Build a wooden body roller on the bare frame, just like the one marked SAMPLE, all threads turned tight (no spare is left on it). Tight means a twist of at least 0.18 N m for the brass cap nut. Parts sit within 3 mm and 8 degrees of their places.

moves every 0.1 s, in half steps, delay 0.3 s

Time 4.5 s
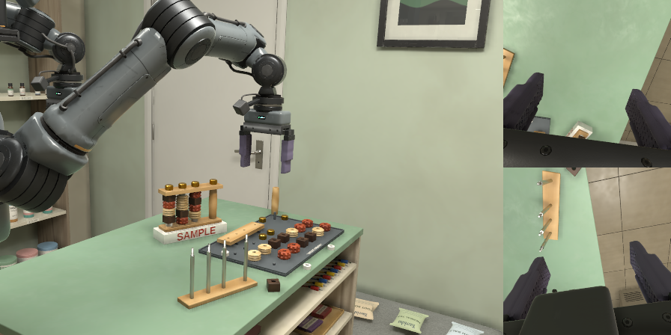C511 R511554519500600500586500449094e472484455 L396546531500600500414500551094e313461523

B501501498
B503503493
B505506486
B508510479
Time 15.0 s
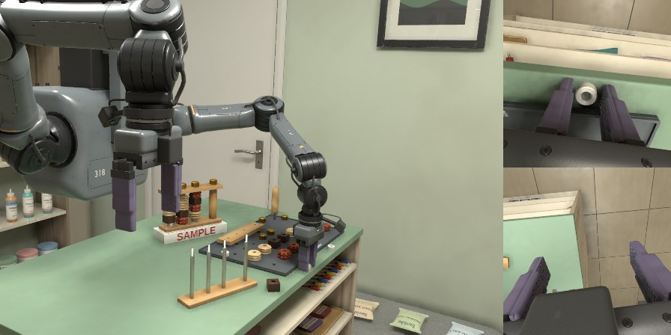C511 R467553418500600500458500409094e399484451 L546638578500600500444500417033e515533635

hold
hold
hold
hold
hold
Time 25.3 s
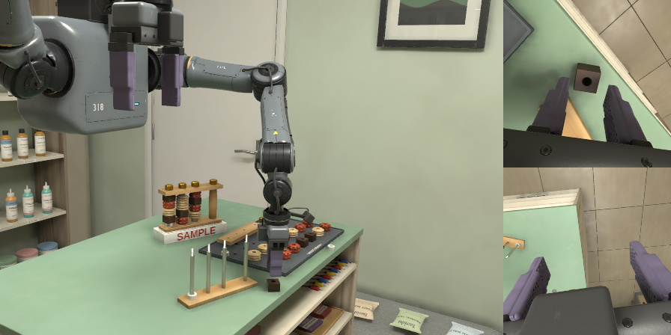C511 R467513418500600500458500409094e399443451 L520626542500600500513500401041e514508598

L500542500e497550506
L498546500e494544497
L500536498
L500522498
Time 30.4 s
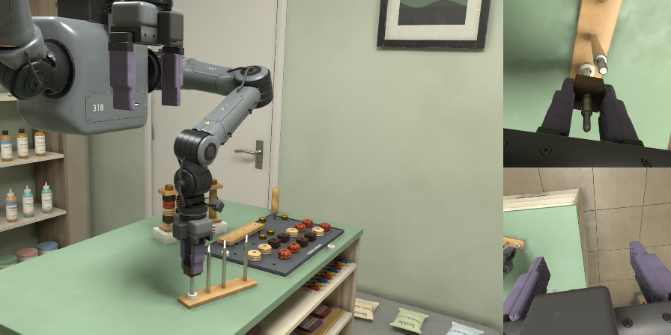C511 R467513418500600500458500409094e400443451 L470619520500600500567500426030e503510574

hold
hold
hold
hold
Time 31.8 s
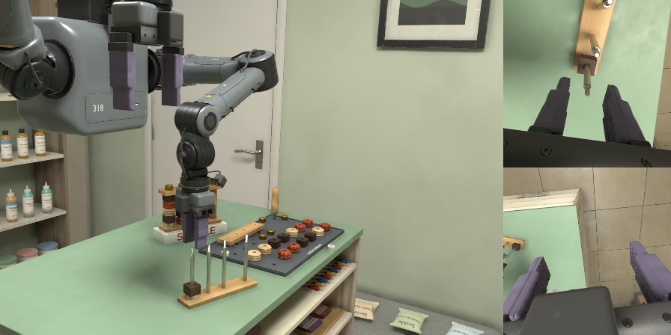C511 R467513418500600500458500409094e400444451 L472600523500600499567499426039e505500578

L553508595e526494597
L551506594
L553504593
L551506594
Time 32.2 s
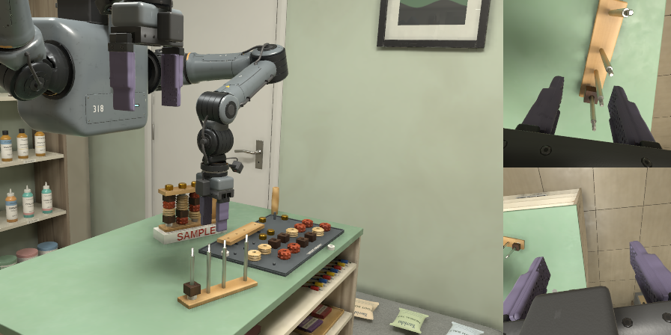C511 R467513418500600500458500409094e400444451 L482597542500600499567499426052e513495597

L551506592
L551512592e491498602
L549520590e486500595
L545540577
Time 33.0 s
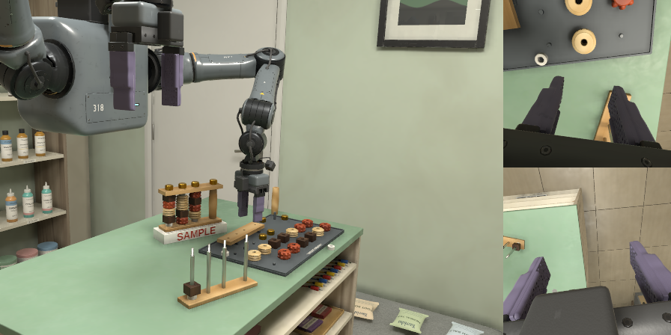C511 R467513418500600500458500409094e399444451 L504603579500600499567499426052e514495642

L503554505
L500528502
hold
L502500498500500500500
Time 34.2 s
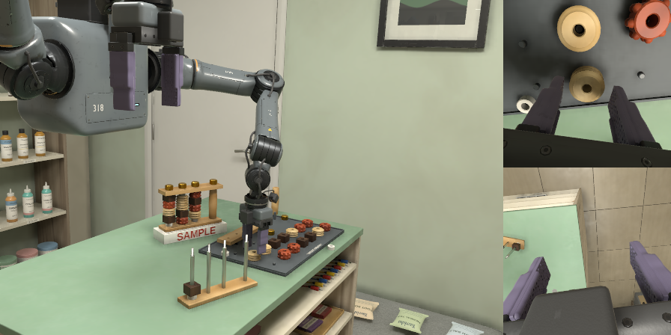C511 R467513418500600500458500409094e400444451 L507630586500600500567500426052e513513644

hold
L500500500500500500460
L500500500500500500460
L500500500500500500460
hold
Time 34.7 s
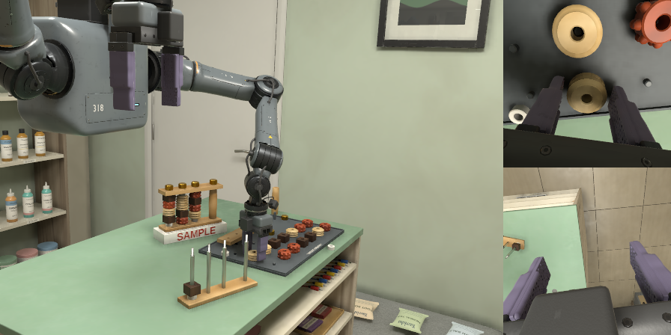C511 R467513418500600500458500409094e400444451 L508634586500600500567500426052e512518644

L500500500500500500460
L500500500500500500490
L500500500500500500490
L500500500500500500490
hold
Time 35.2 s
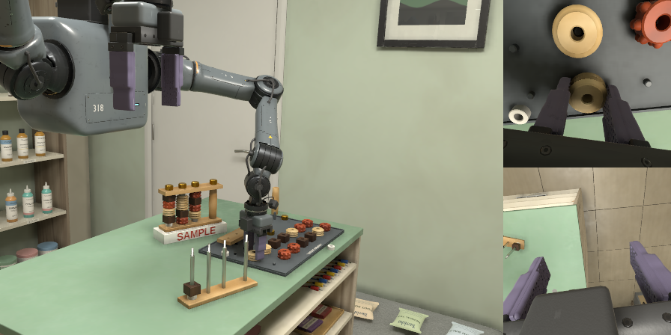C511 R467513418500600500458500409094e400444451 L508634586500600500567500426038e512518644

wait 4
L500474500
L498446500
L495422491
L489412480e504456499
L478418460e512456475
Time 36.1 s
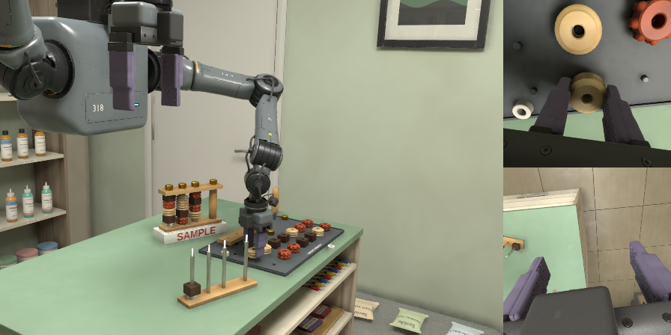C511 R467513418500600500458500409094e400444451 L507630586500600500567500426038e512517645

L466430442
L456448427
L453464420
L452472416
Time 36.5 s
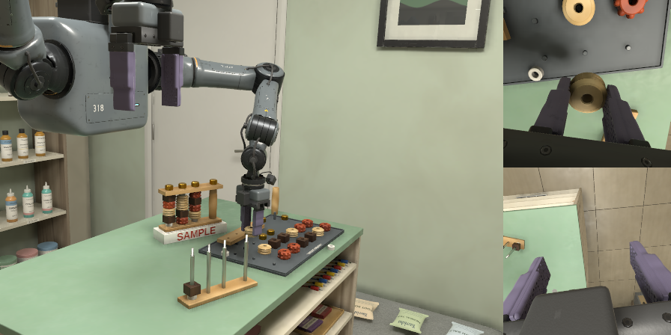C511 R467513418500600500458500409094e400444451 L504612580500600499567500426038e513507645

L450474414e508490402
L450476416e503486399
L450476416e491478396
L450476416e485466395
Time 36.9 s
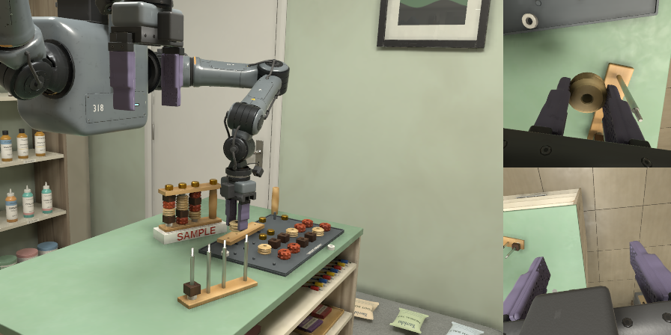C511 R467513418500600500458500409094e400443451 L493604562500600500567500426038e516505627

L450476416
L450480414
L450488414e471496411
L452492416e458476405
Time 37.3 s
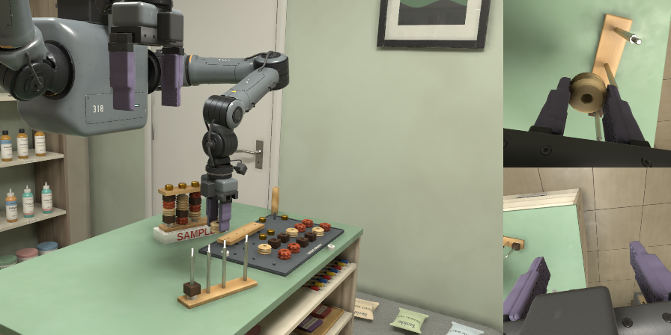C511 R467512418500600500458500409094e400444452 L482598543500600500567500426038e515500604

L455496423e456480415
L464500440e466498440
L476500458
L487502480
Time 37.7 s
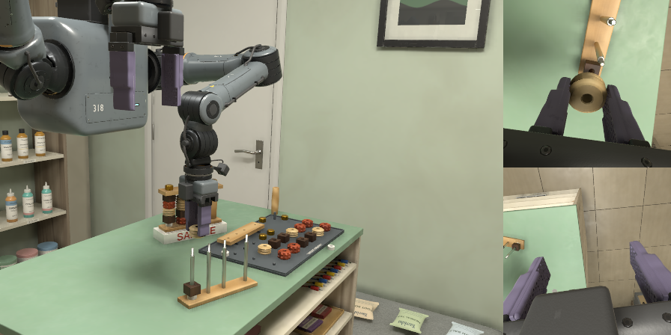C511 R467513418500600500458500409094e400444451 L472596527500600500567500426038e508496583

hold
hold
hold
L514508512
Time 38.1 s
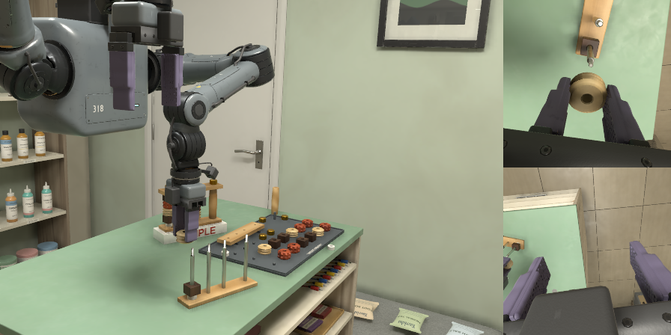C511 R467513418500600500458500409094e400444451 L466596517500600500567500426038e502497573

L525520522
L520528517
L507532507
L502532500
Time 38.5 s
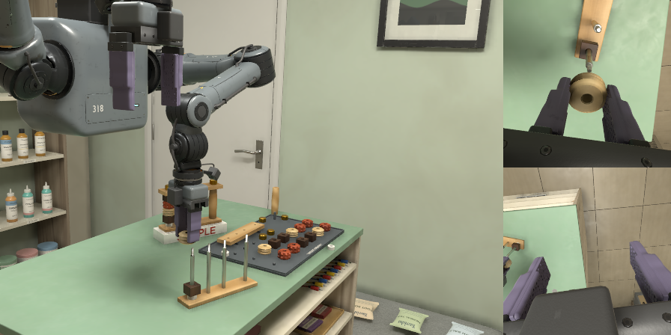C511 R467513418500600500458500409094e400444451 L468597519500600500567500426038e503497575

L500534500
L500540500
L500546500
L500554500
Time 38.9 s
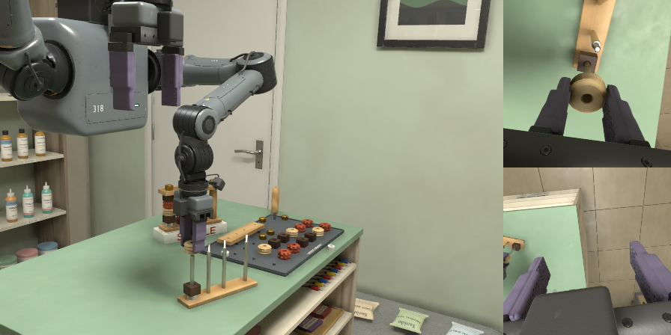C511 R467513418500600500458500409094e400444451 L470604520500600500567500426038e504501576

L500560500e491532491
L500558500
L500546500500502498512
L500526502
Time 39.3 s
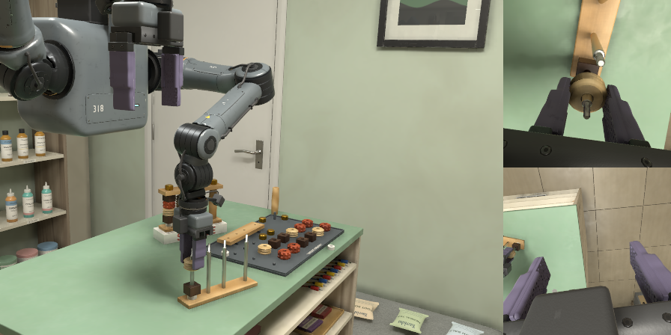C511 R467513418500600500458500409094e400444451 L470616520500600500567500426038e503508575

L500506500498500500500
hold
L500500500
hold
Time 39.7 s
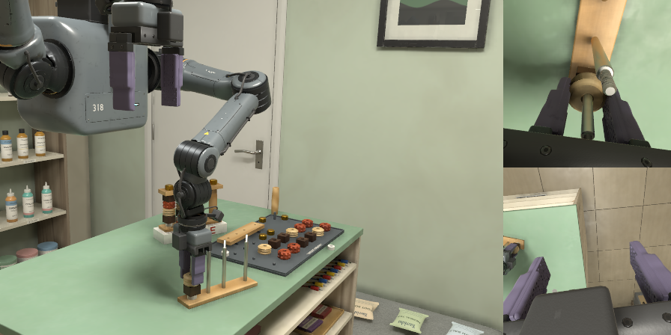C511 R467513418500600500458500409094e399443451 L470624520500600501566500425038e501514573

hold
hold
L500474500
L500444500
L502420498
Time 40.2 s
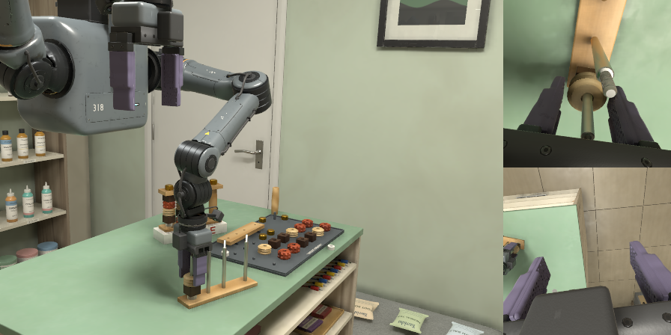C511 R467513418500600500458500409094e399443451 L470624520500600500566499425050e502514573

L502408502e512438514
L510408512e513436522
L522418528e520442539
L541450551e529460561
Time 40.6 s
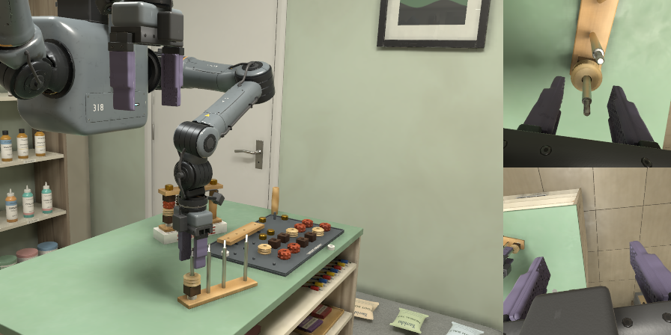C511 R467513418500600500458500409094e399443451 L470610520500600499566499425050e503507575

L558484569e533480578
L563502578e532490586
L565504580
L567504579
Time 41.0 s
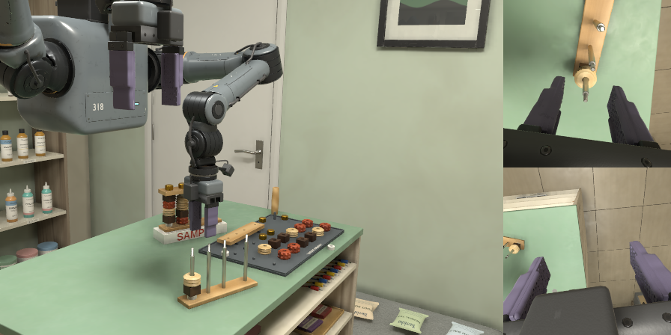C511 R467512418500600500458500409094e399443451 L477596528501600499567499425050e508495584

L565506578
L563506578
L565504578e504490585
L565504580
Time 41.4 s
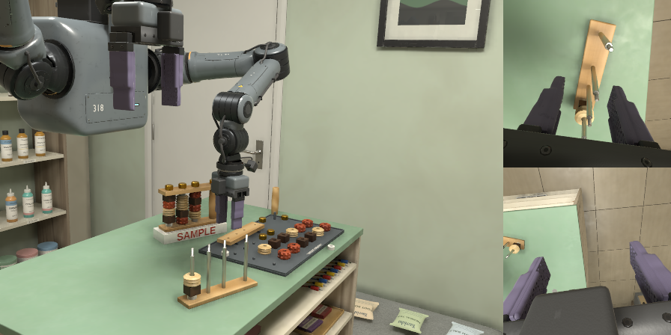C511 R467513418500600500458500409094e399444451 L492597546500600499566499425050e515493605

L565504578
L565506578
L565506578e487496575
L564510576e485510573
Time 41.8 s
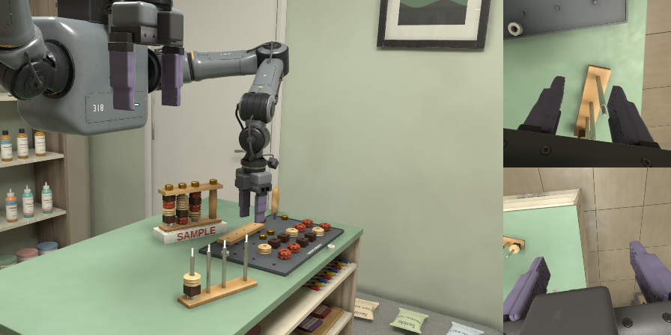C511 R467513418500600500458500409094e399444451 L506598564500600499566499425050e516492625

L562520574e484528566
L553546564
L543568551e494544527
L530582533e499558510
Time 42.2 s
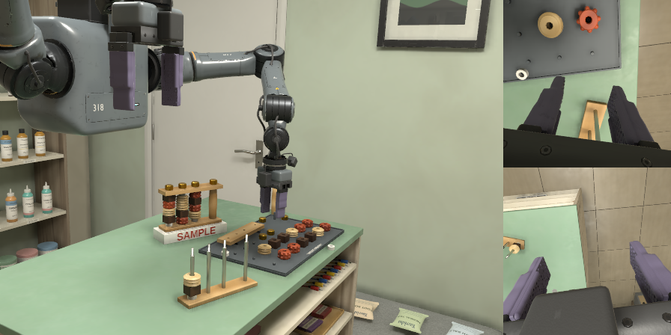C511 R467513418500600500458500409094e399443451 L521600581500600499566500425050e513493643

L515584520
L507570509
L504548503
L500526498
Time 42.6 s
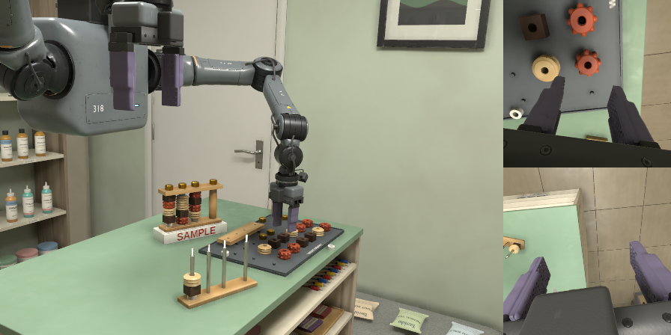C511 R467513418500600500458500409094e400444451 L529615591500600500566500425050e512503650

L500508500500500500500
hold
hold
L500520498
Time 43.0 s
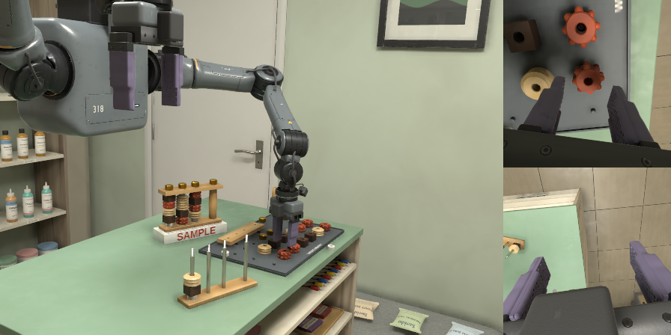C511 R467513418500600500458500409094e400444452 L530624592500600500566500425050e512509648

L502540498
L500544498
L500538500
L500522500
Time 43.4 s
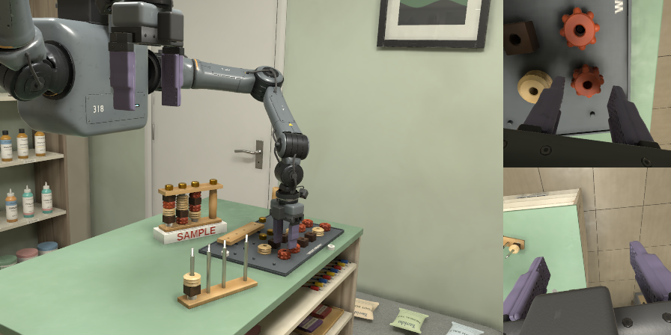C511 R467513418500600500458500409094e400444452 L530627592500600500566500425050e512510647

L500506500
hold
L500500500500500500460
L500500500500500500460
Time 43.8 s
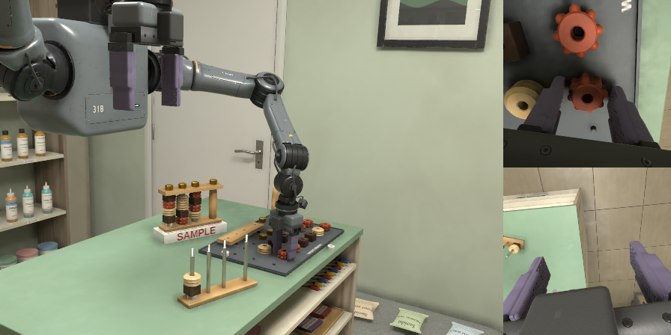C511 R467513418500600500458500409094e400444452 L530634591500600500566500425050e513515644

L500500500500500500460
hold
hold
L500500500500500500462
hold
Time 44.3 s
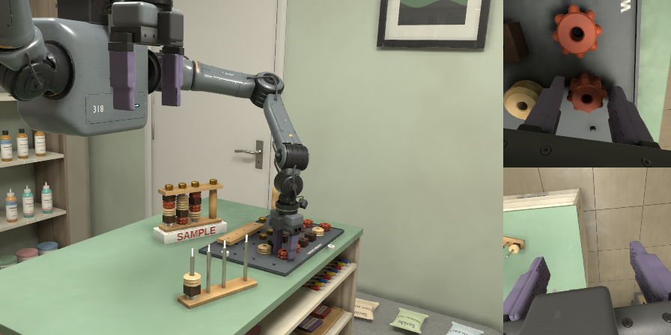C511 R467513418500600500458500409094e400444452 L530634592500600500566500425044e513515644

hold
L500472500
L498442500
L500418498e497454522
L495406493e497444518
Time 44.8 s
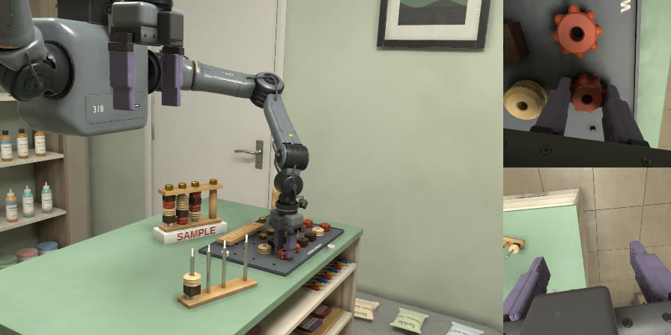C511 R467513418500600500458500409094e400444452 L530633592500600500566500425037e513515644

L490400486
L481402481
L471412465
L459426449
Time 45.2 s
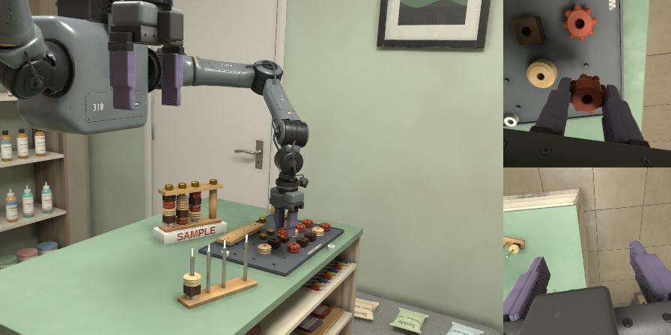C511 R467513418500600500458500409094e399443451 L529614590501600500566499425037e512505649

L443454433e514476449
L436482426e518488432
L433496421e519500424
L431498417e516502417
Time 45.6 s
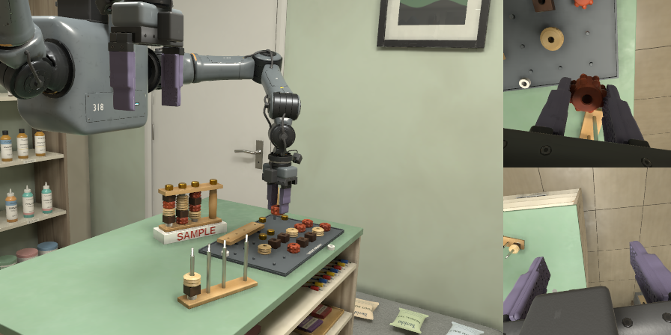C511 R467513418500600500458500409094e399443451 L522596581501600500567499425037e512497649

L431502421e511508413
L431500421e507506412
L433500419e502508407
L433500419e496506404
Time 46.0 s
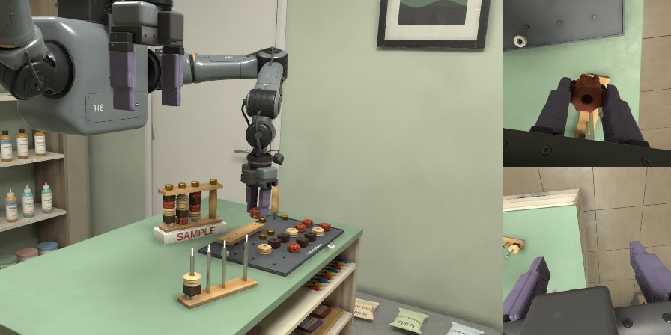C511 R467513418500600500458500409094e400444451 L507595564500600500566500425037e516496632

L433500421e488500401
L431500419e481486398
L431500419e473488399
L433500421e468500404
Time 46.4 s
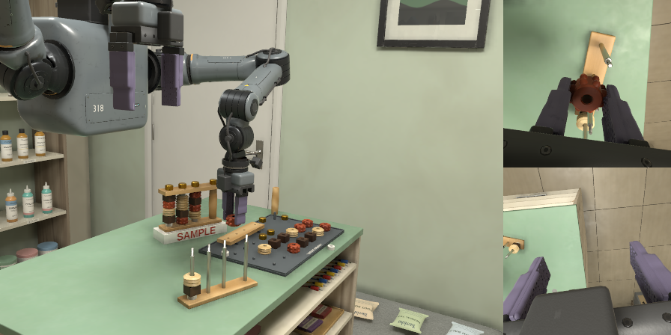C511 R467512418500600500458500409094e400444451 L491595546500600500566500425037e516497611

L436502424
L440504426
L450504444
L465502462e472492455
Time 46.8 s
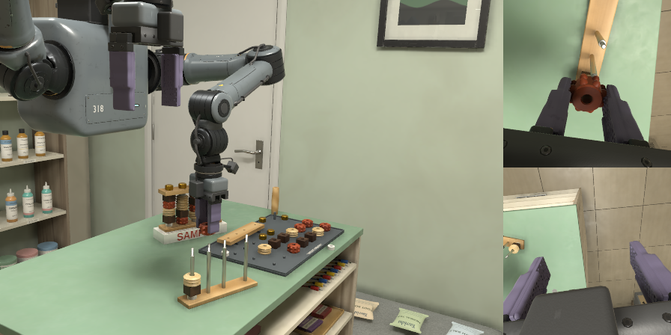C511 R467513418500600500458500409094e400444452 L478595531500600500566500425037e510496589

L485502482e485486478
L497500493
hold
hold
